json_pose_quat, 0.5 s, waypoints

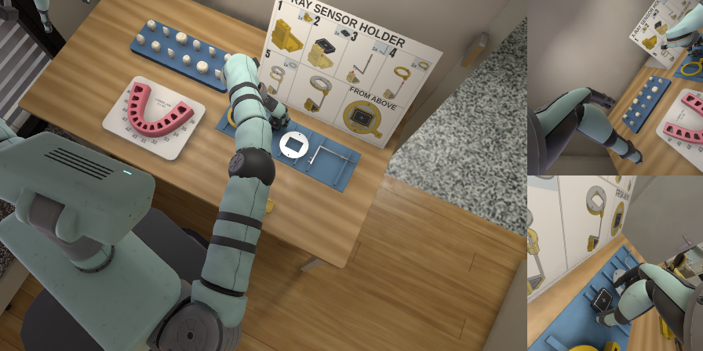R 602 11 40, 0 -1 -100, 21 -98 0, 34, tips 12 7 105, 12 72 106, 5 37 63. L 385 408 349, 0 0 -100, -100 0 0, 81, tips 13 10 103, 18 -89 104, 3 -90 105. Base. Camera 228 -260 961, 24 20 -95, 65 -76 0
{"right": {"position": [0.602, 0.011, 0.040], "rotation": [0.003, 0.994, 0.108, -0.002], "gripper": 0.034, "thumb": [0.012, 0.007, 0.105], "index": [0.012, 0.072, 0.106], "middle": [0.005, 0.037, 0.063]}, "left": {"position": [0.385, 0.408, 0.349], "rotation": [0.002, 0.707, -0.707, -0.001], "gripper": 0.081, "thumb": [0.013, 0.010, 0.103], "index": [0.018, -0.089, 0.104], "middle": [0.003, -0.090, 0.105]}, "base": [0.000, 0.000, 0.000]}

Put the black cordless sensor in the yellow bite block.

{"right": {"position": [0.602, 0.012, 0.022], "rotation": [0.001, 0.995, 0.104, 0.001], "gripper": 0.035, "middle": [0.005, 0.037, 0.062]}}
